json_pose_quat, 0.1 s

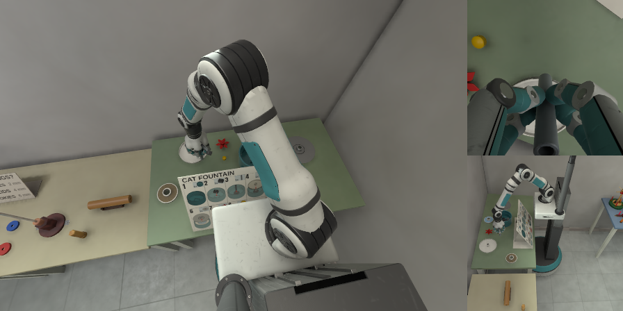R 501 255 171, 0 0 -100, 40 92 0, 11, tips 0 -14 146, 14 -4 147, 9 11 147, -8 11 146, -12 -4 147. Base. Head -10 60. Camera 8 177 956, 49 -9 -87, -17 -98 0
{"arm": {"position": [0.501, 0.255, 0.171], "rotation": [0.002, -0.206, -0.979, 0.000], "gripper": 0.011, "thumb": [0.000, -0.014, 0.146], "index": [0.014, -0.004, 0.147], "middle": [0.009, 0.011, 0.147], "ring": [-0.008, 0.011, 0.146], "little": [-0.012, -0.004, 0.147]}, "base": [0.000, 0.000, 0.000], "head": [-0.175, 1.045]}

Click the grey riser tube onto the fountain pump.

{"arm": {"position": [0.501, 0.201, 0.174], "rotation": [0.001, -0.206, -0.979, 0.002], "gripper": 0.000, "thumb": [0.000, -0.001, 0.138], "index": [-0.008, 0.001, 0.133], "middle": [-0.005, -0.007, 0.133], "ring": [0.004, -0.004, 0.134], "little": [0.009, 0.003, 0.133]}}
